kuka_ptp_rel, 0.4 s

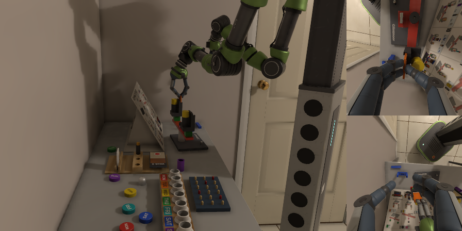R joints -7 4 127 -29 -100 -146, 483 -223 366, 0 0 -100, -77 64 0, 35, tips 0 -27 145, 12 25 146, -12 26 147. L joints -32 23 78 -33 -91 -105, 563 -29 230, -5 -9 -100, 70 71 -9, 0, tips 0 8 144, 12 -8 146, -12 -7 147. Torso joints 803. Base. Camera -334 1276 578, 56 -78 -28, -81 -59 2

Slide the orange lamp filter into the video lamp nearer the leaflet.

R: GRIP(35.1)
L: PTP_REL {A1 0.02, A2 0.03, A3 -0.72, A4 0.01, A5 0.58, A6 0.36}
L: SET_thumb({thumb_x 0.0, thumb_y 13.5, thumb_z 7.6})
L: SET_index({index_x 0.0, index_y -10.3, index_z 5.2})
L: SET_middle({middle_x 0.0, middle_y -12.3, middle_z 6.4})
